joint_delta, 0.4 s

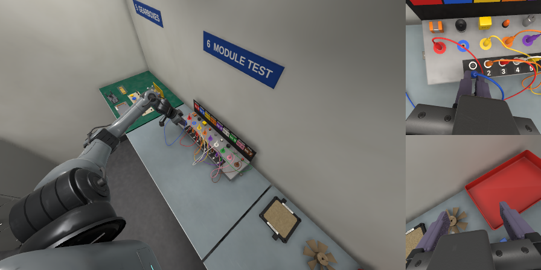R joints -6 -4 20 133 16 -77 -14, 453 -431 223, 68 -30 -67, -41 -91 0, 94. L joints 3 56 13 77 -71 -19 48, 482 583 116, 47 -13 -88, -27 -96 0, 11. Torso joints 479. Base. Head 50 55. Camera 206 56 802, 37 45 -82, 77 -64 0

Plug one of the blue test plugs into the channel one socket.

R501499501500499500499500 L526477462453538495464489
